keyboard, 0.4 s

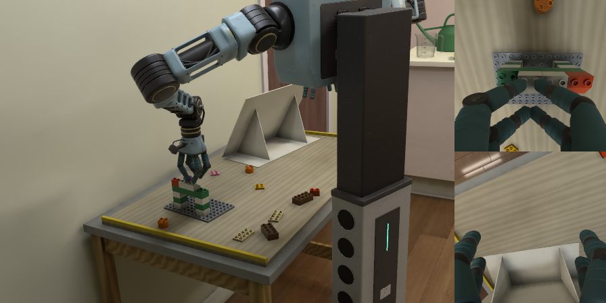R 315 416 1830, 0 100 0, -80 0 -60, 112, tips 19 -66 131, 19 66 131, -19 66 131, -19 -66 131. L -139 573 1462, 0 100 0, -77 0 64, 8, tips 19 12 131, 19 -12 131, -19 -5 129, -19 6 129. Base. Camera 1465, -2 32 95, 100 7 0

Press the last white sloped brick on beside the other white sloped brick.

R> d1 L> d2 f4 x8 thumb 0 -3 -3 index 0 3 -2 middle 0 3 -2 ring 0 -3 -3
